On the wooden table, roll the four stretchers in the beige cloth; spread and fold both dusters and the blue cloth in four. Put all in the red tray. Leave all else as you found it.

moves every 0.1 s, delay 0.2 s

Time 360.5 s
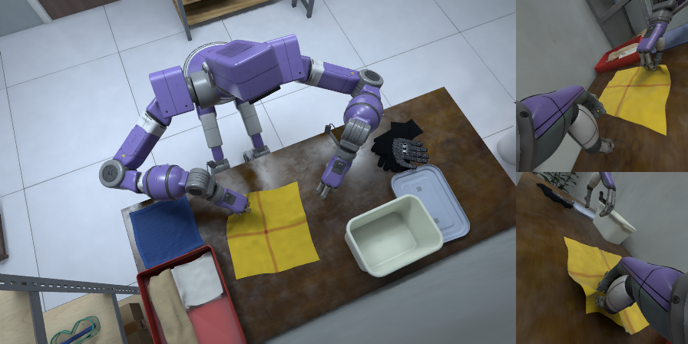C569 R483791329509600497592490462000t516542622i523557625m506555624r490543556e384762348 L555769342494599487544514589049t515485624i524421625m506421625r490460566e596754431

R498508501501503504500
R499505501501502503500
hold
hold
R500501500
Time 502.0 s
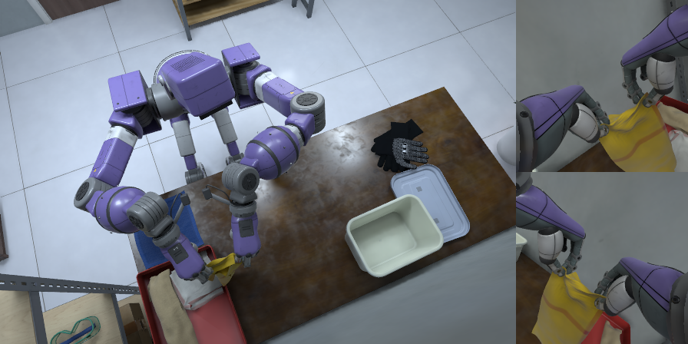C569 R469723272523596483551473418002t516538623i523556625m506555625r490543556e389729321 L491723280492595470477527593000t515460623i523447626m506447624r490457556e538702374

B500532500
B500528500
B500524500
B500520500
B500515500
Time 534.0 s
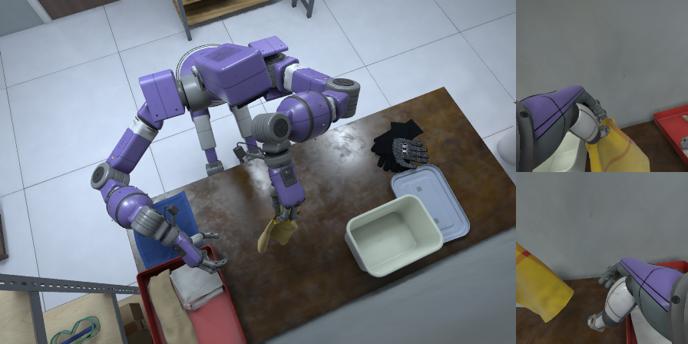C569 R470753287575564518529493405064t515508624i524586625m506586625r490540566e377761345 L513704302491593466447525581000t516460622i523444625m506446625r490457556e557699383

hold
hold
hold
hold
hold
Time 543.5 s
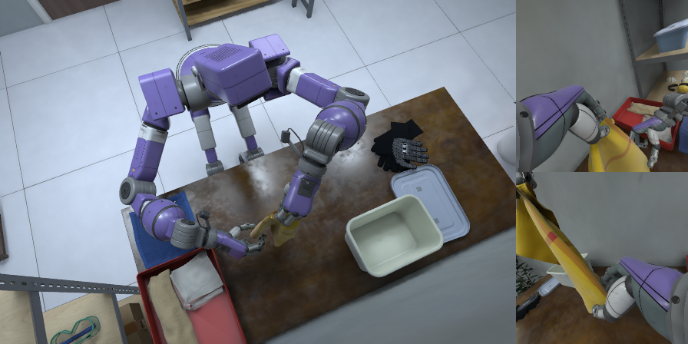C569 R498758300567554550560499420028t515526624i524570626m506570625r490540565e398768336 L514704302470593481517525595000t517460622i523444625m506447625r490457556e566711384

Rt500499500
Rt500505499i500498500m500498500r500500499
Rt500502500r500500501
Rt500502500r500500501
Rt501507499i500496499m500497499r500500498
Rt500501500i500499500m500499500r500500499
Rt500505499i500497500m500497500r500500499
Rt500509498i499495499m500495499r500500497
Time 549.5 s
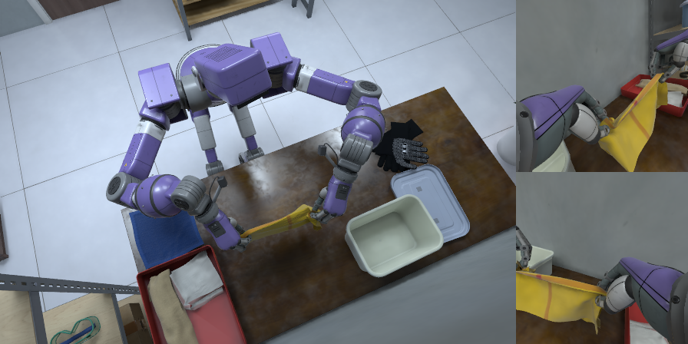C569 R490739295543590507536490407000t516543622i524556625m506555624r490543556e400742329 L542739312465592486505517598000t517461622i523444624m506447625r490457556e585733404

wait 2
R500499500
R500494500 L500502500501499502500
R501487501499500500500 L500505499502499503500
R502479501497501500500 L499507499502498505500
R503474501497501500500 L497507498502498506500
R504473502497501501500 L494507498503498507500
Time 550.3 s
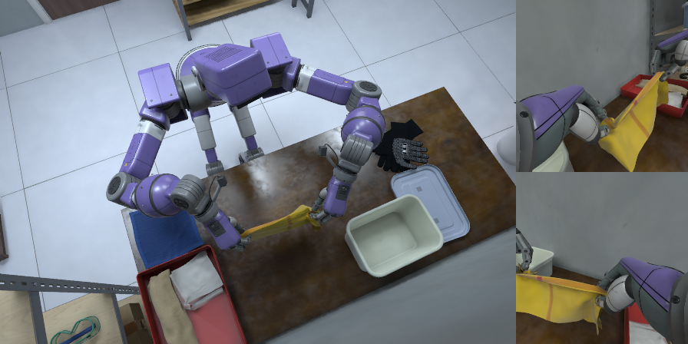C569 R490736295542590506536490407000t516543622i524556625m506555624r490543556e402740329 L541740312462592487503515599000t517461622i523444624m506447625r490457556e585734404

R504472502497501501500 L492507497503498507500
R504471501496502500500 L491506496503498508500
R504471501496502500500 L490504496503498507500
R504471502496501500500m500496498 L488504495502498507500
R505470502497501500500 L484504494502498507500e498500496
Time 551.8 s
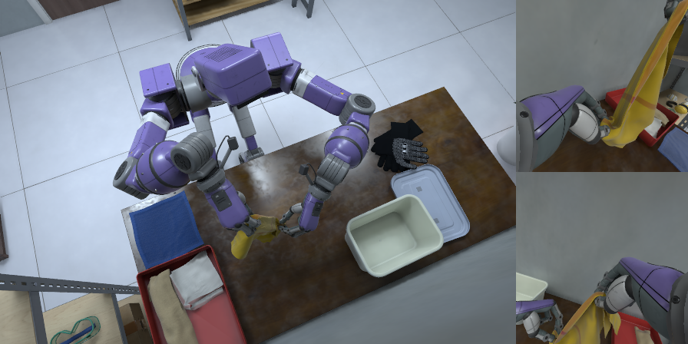C569 R496696296541590488530474408000t516541623i524555625m507555624r490543556e416714329 L518745304434574490489504599001t517461623i523444624m506446625r490458557e580739395

R500500500 Lt499506501r500501505
Lt500503500i500499500
Lt500501500
Lt500502500i500499500m500498500
Lt500503500i500497500m500497500
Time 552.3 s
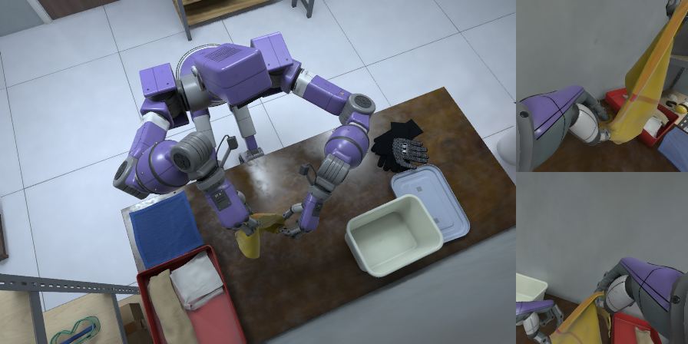C569 R496696296542590488530474408000t516541623i524555625m507555624r490543556e416714329 L518745304434575490490504599015t515468624i524438625m506438625r490460566e580739395

hold
hold
Lt500502500i500498500m500498500
L501499500t500503500i500497500m500497500
hold
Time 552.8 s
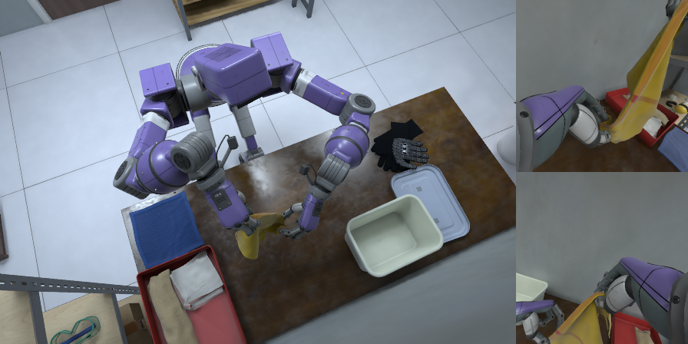C569 R496696296542590488530474408000t516541623i524555625m507555624r490543556e416714329 L518745304434575490489504599021t515471624i524436625m506435625r490460566e580739395

hold
Lt500502500i500498500m500498500
Lt500504500i500496500m500496500
L501500501500499501500t501502500i500498500m500498500
L503501502500498502500t501505500i500495500m500495500
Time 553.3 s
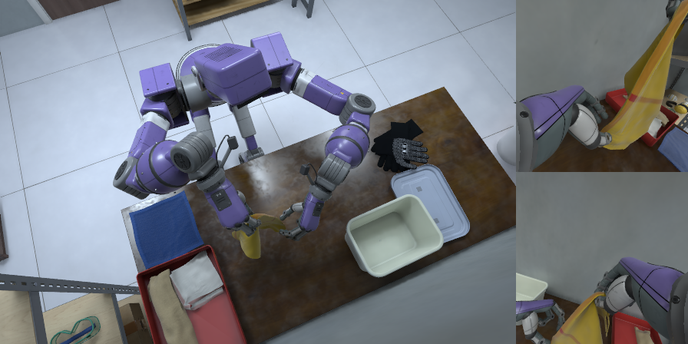C569 R496696296542590488530474408000t516541623i524555625m507555624r490543556e416714329 L519745304434575490489504599028t514474624i524432625m506432625r490460566e580739395

L506501503499496503500t500502500i500498500m500498500
L512502505499493505500t500507500i500494500m500494500
L519503507499492506500t500502500i500499500m500499500
L525504509499492506500t500507500i500494500m500494500
L529505511500492506500t500501500i500498500m500499500
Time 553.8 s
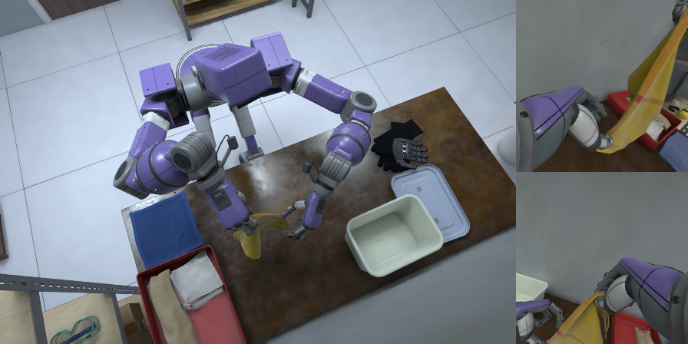C569 R496696296542590488530474408000t516541623i524555625m507555624r490543556e416714329 L523745305430570483480504598041t515481624i524425626m506425626r490460566e583741401

L533505512500492506500t500506500i500493500m500493500
L534506513499492505500t500501500i500499500m500499500
L529505511499494504500t500507500i500494500m500494500
L520504508500496503500t500505500
L510501503500498502500
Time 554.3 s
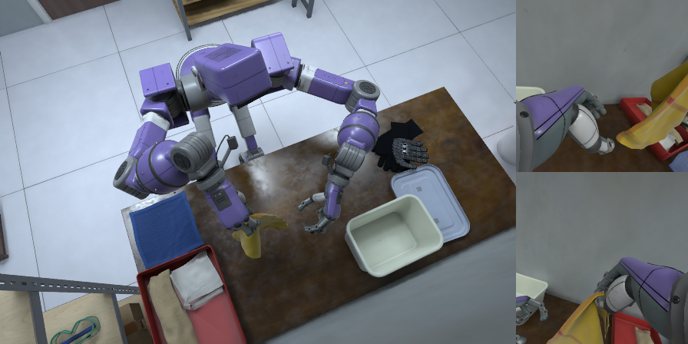C569 R496696296542590488530474408000t516541623i524555625m507555624r490543556e416714329 L538748311427563473467503594050t515486624i524420626m506420626r490460566e588744415

hold
L500500500
L500500500
hold
hold
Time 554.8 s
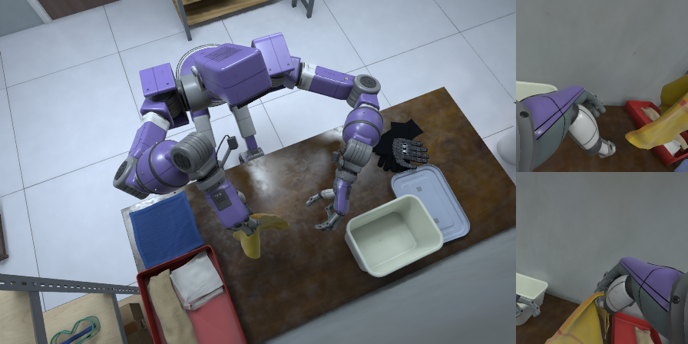C569 R496696296542590488530474408000t516541623i524555625m507555624r490543556e416714329 L542748312426561471465502594059t515490625i524416626m506416626r490460566e589744418

hold
hold
hold
hold
hold
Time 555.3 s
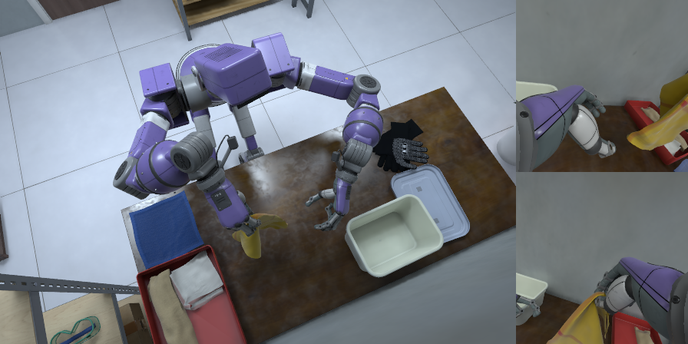C569 R496696296542590488530474408000t516541623i524555625m507555624r490543556e416714329 L542748312427561471465502594059t515490625i524416626m506416626r490460566e589744417

hold
hold
hold
hold
hold
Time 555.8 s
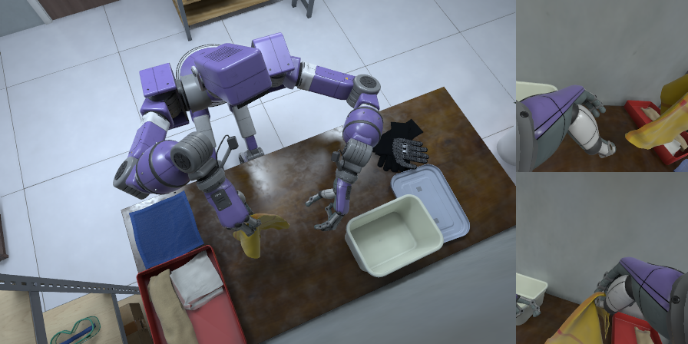C569 R496696296542590488530474408000t516541623i524555625m507555624r490543556e416714329 L542748312427561471465502594059t515490625i524416626m506416626r490460566e589744417

hold
hold
hold
hold
hold
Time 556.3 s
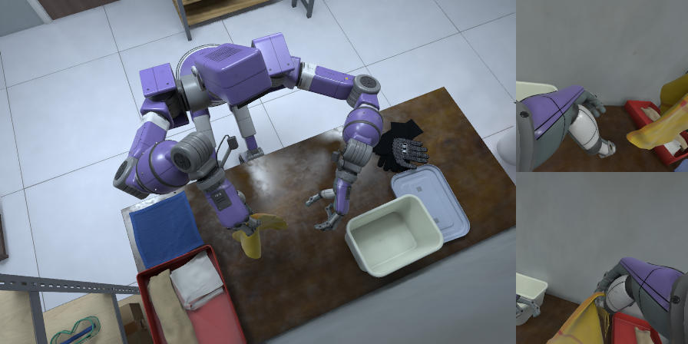C569 R496696296542590488530474408000t516541623i524555625m507555624r490543556e416714329 L542748312427561471465502594059t515490625i524416626m506416626r490460566e589744417

hold
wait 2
L496503499500501500500e500497499
L492505498500502501500
L487507497500503502500
L485509496500504502500
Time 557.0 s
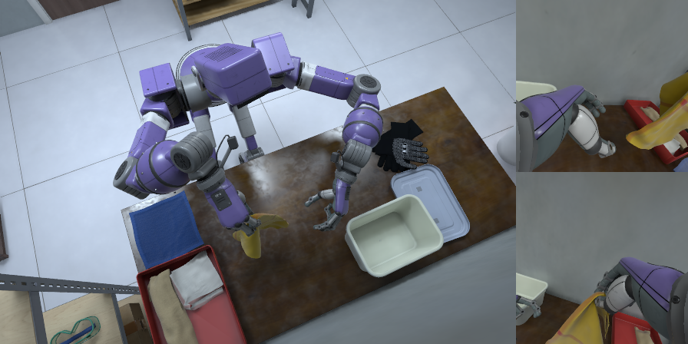C569 R496696296542590488530474408000t516541623i524555625m507555624r490543556e416714329 L540749312426561472466502594059t515490625i524416626m506416626r490460566e589743417

L482509496499505502500
L482508496499505502500t500498500m500501500
L481507496500504502500t500499500i500501500
L482507495500503502500t500498500i500503500m500502500
L482506495500502501500t500496500i499502500
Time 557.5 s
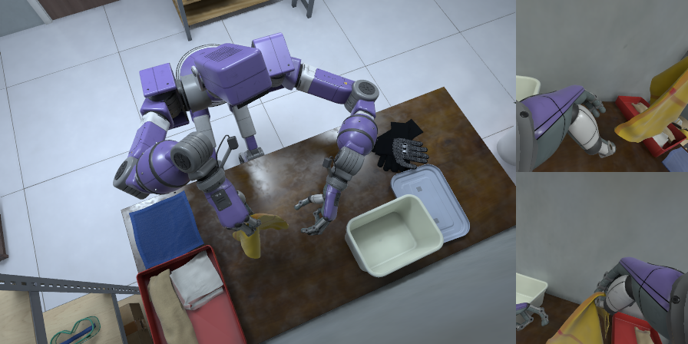C569 R496696296542590488530474408000t516541623i524555625m507555624r490543556e416714329 L530753309421558478474501597057t515489624i524416626m506417626r490460566e587747412

L482506495t500498500i500502500m500502500
L481505496t500497500m500502500
L481504496t500493499i500504499m500505499r500500498
L484503496t500499500i500501500m500501500r500500501
L490502497i500501500r500500501
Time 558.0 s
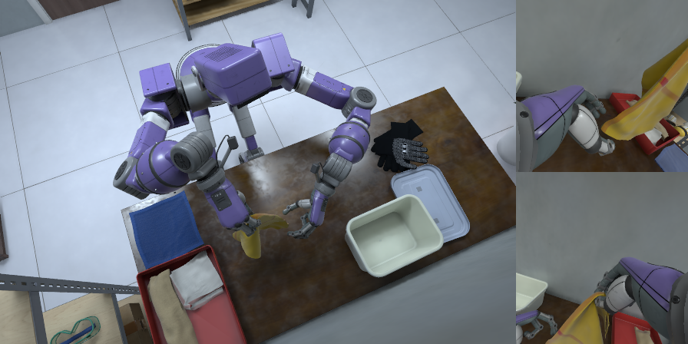C569 R496696296542590488530474408000t516541623i524555625m507555624r490543556e416714329 L521756307421558479476501597050t515485624i524420625m506420625r490460565e585749407

L495501499m500499500r500500501
hold
L500500500
hold
Lt500497500i500503500m500503500
L500500499t500496500i500502500m500502500
Lt501491499i499504500m500504499r500500498
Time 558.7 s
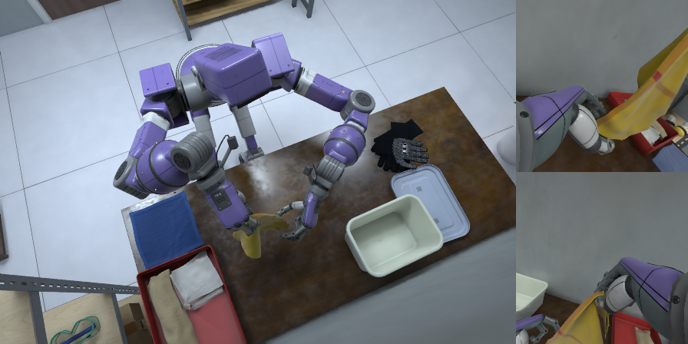C569 R496696296542590488530474408000t516541623i524555625m507555624r490543556e416714329 L519757307421557479475501597047t515484625i524422625m506422625r490460566e584749405

Lt500498500i500501500m500501500r500500499
Lt500494499i500504499m500504499r500500499
Lt499500500i500503500m500503501r500500501
Lt500497500m500501500
L501500499t500502501m500500501
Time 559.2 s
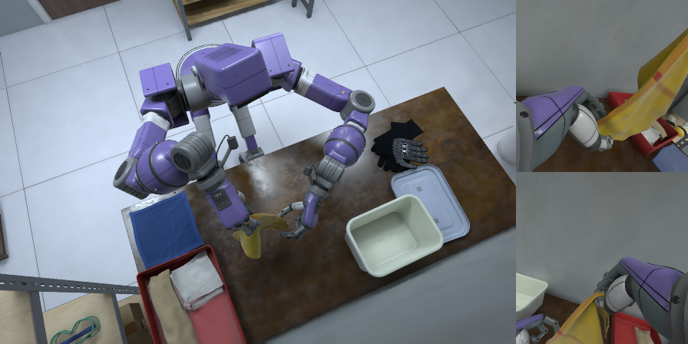C569 R496696296542590488530474408000t516541623i524555625m507555624r490543556e416714329 L519757306421557479475501597036t515478624i524426625m506426625r490460565e584749405

Lt500498500i500501500m500502500
Lt501493498i500504499m500505499r500500498
Lt500498500i500503500m500504500r500500501
Lt500497500m500501500r500500501
Lt499502501m500501501
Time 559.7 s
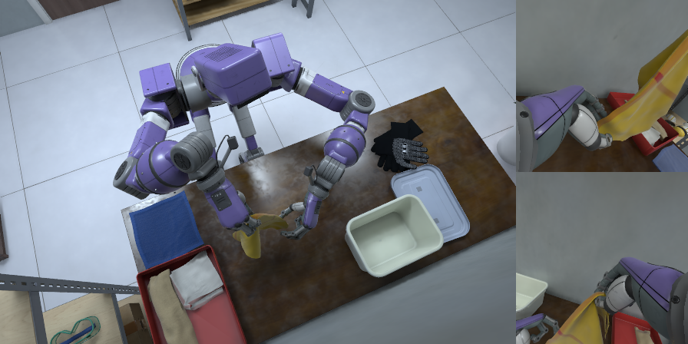C569 R496696296542590488530474408000t516541623i524555625m507555624r490543556e416714329 L519757306421557479475501597029t516474623i523430625m506430625r490460565e584749405

L500500499t500501500
Lt500496499i500503499m500503499r500500499
Lt500499500i500502500m500502500r500500499
Lt500499500i500501500m500502500
Lt500495499i500502500m500503499r500500499
Lt500500501i500501500m500501500r500500501
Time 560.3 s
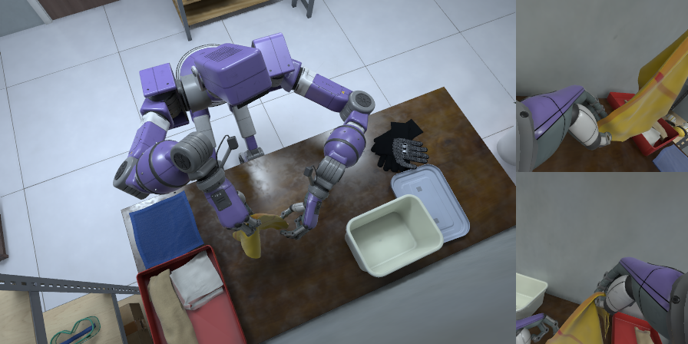C569 R496696296542590488530474408000t516541623i524555625m507555624r490543556e416714329 L519757306421557479475501597026t515473624i523432625m506433625r490460565e584749405

Lt500498500i500501500m500502500r500500501
Lt500494499i500503499m500504499r500500498
Lt500498500i500504500m500502500r500500501
L500500499t500498500i500501500r500500501
Lt500502501i500499501
Lt501500500i500499500
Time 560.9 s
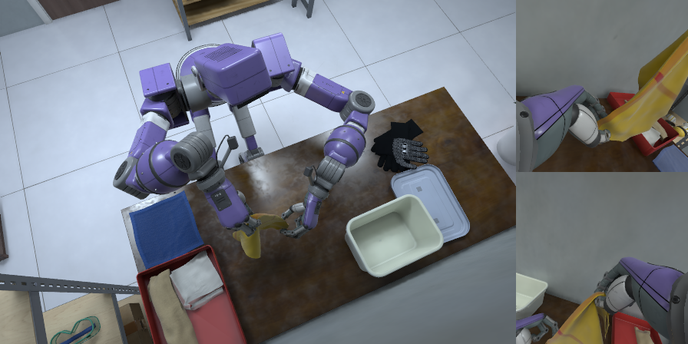C569 R496696296542590488530474408000t516541623i524555625m507555624r490543556e416714329 L519757306421557479475501597017t515468624i523436625m506437625r490460565e584749405

Lt500495499i500503500m500503499r500500498
Lt500498500i500504500m500503500r500500499
Li500504500r500500501
Lt500499500i500501500r500500501
Lt500492498i500503499m500503499r500500498
